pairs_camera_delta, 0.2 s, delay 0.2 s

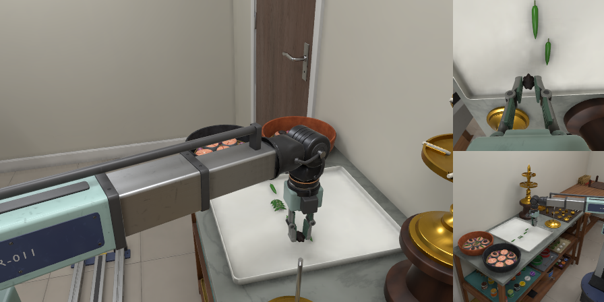R 169 189 860, 3 87 48, 98 -12 15, 22. Base. Camera 647, -3 -87 -48

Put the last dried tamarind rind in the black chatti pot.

position x=-46 y=-69 z=+80 rotation rx=+0.6 ry=+19.5 rz=+10.7 grip=-3 | base forward=+0 left=+0 turn_left=+0.0
